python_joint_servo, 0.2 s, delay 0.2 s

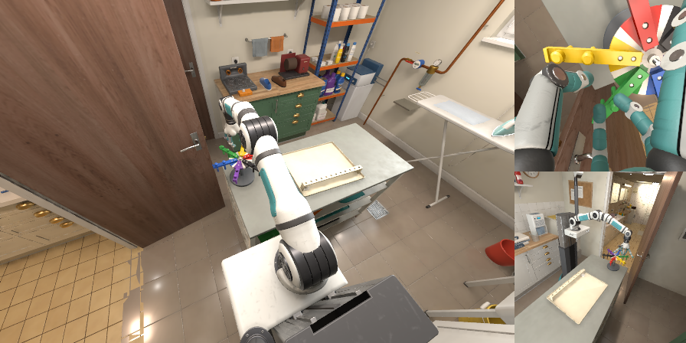R joints 1 60 50 -5 68 -99, 788 -34 242, 3 -8 -100, -16 98 -9, 36, tips 0 -27 147, 110 -36 132, 15 22 147, -16 20 147, -110 -36 132. Torso joints 842. Base. Camera 14 157 933, 58 -25 -78, -39 -92 0
arm.servo_j([0.020, 1.053, 0.878, -0.089, 1.180, -1.724])
arm.gripper.move(0.036)
arm.move_thumb(0.000, -0.027, 0.147)
arm.move_index(0.110, -0.036, 0.132)
arm.move_middle(0.015, 0.022, 0.147)
arm.move_ring(-0.016, 0.020, 0.147)
arm.move_little(-0.110, -0.036, 0.132)
torso.move(0.842)
base.move(0.000, 0.000, 0.000)

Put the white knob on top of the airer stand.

arm.servo_j([0.080, 0.951, 1.058, -0.177, 1.107, -1.196])
arm.gripper.move(0.035)
arm.move_thumb(0.000, -0.025, 0.146)
arm.move_index(0.113, -0.036, 0.129)
arm.move_middle(0.015, 0.021, 0.147)
arm.move_ring(-0.015, 0.020, 0.147)
arm.move_little(-0.113, -0.036, 0.129)
